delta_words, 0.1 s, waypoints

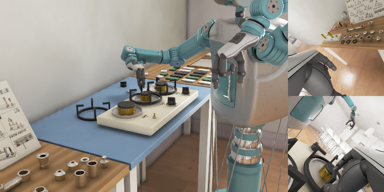R -19 523 1668, 16 90 -41, 27 -44 -85, 21, tips 16 21 124, 15 69 125, 7 45 63. L 231 285 939, 0 100 0, 87 0 49, 48, tips 15 -3 124, 15 -90 126, 6 -43 74. Base. Camera 628, -1 33 95, 100 2 0

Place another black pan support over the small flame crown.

R down 2 tipaway 0 close 15t500515497i502485496m500500500 L right 0 open 1t500500500i500500500m500500500 B500500500
